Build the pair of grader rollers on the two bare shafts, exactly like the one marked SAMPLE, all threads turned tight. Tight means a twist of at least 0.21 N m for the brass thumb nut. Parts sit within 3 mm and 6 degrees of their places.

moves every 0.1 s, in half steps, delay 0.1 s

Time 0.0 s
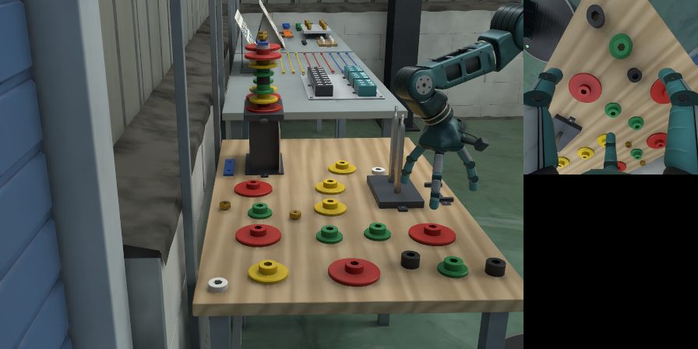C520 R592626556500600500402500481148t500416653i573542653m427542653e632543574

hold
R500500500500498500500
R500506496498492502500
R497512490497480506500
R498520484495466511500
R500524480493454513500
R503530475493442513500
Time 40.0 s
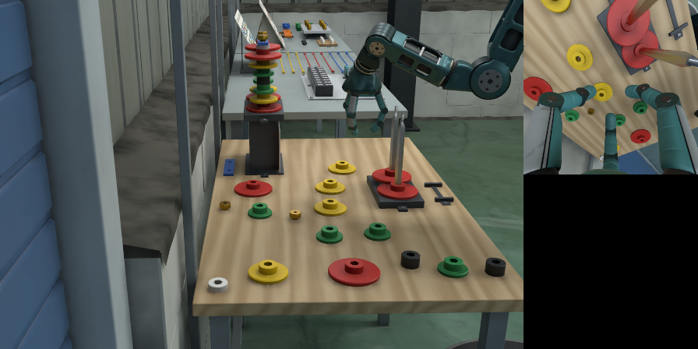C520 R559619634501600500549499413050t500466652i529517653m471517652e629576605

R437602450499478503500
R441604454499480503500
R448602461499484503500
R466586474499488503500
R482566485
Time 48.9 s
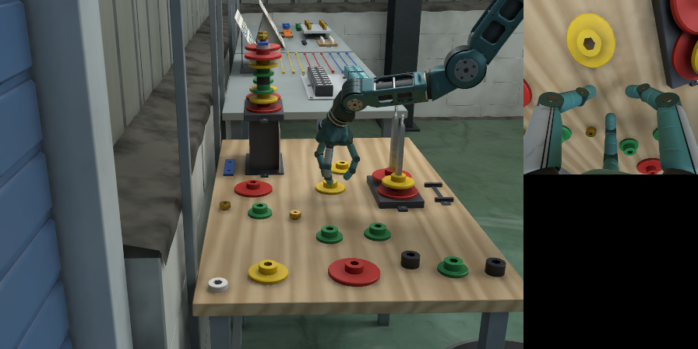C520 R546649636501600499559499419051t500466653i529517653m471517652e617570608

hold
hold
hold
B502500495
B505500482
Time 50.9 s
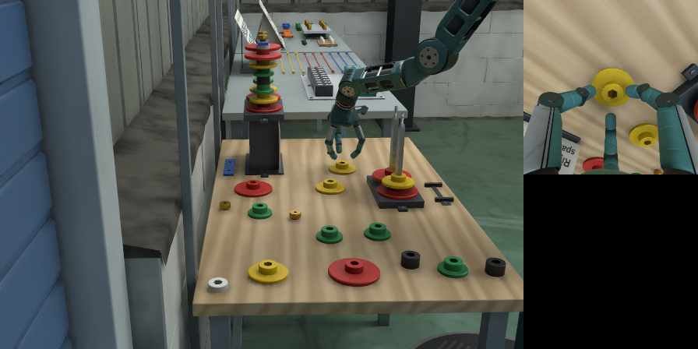C520 R560652698500600500517500401051t500466653i529517653m471517652e610569643

hold
hold
hold
hold
R502508497
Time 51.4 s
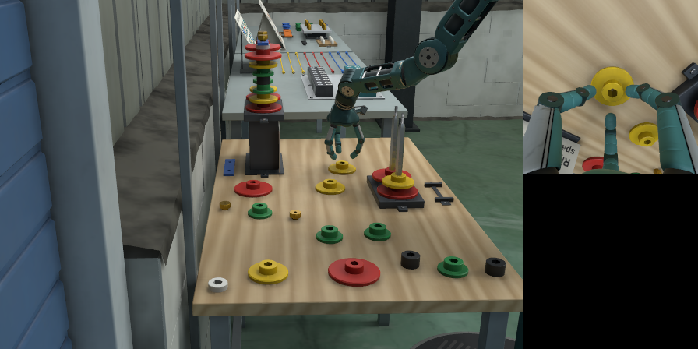C520 R560652698500600500517500401051t500466653i529517653m471517652e610569643

R502520497t500502500i498499500m502499500
R501526498t500504499i495497499m504497499
R500526500t500502500i498499500m501499500
R500526500t500505500i496497500m504498500
R500522500i496498500
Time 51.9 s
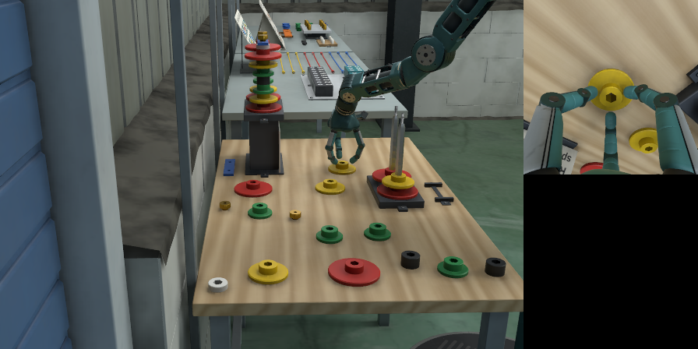C520 R560658698500600500517500401045t500469652i526515652m473515652e607566645

R501512498t500505500m504498500
Rt500505500i496497500m504498500
Rt500505500i500500501m501499500
Rt500504498i494497498m505497498
Rt500508496i487493494m512493495
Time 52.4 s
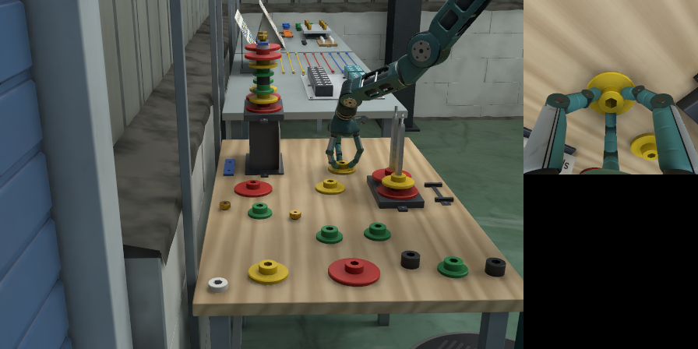C520 R560660698500600500517500401037t500475653i524514653m476514653e606565646

hold
hold
R500494500
R499470502500498500500
R500440500500496500500i489494495
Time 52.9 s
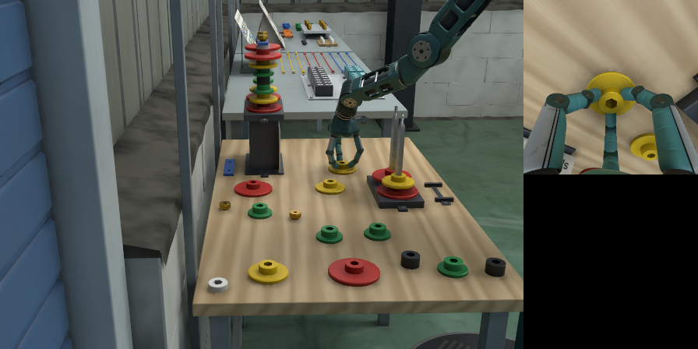C520 R560659698500600500517500401035t500475652i522513652m477513652e608567645

R502412497500494500500
R505394492500492500500t500509497i486493494m514493494
R510382485500490500500t500511496i485492493m515492493
R516380479498488499500i484491492m516491492
R521382471498486499500
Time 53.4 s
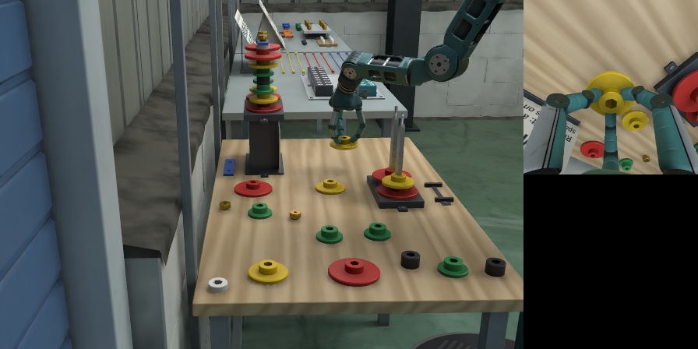C520 R562633696499600500524500403034t500475652i522513652m477513652e618574637

R529386462498486499500
R539394447498486499500
R548404436498486499500
R556420424498484499500
R561434416498484499500
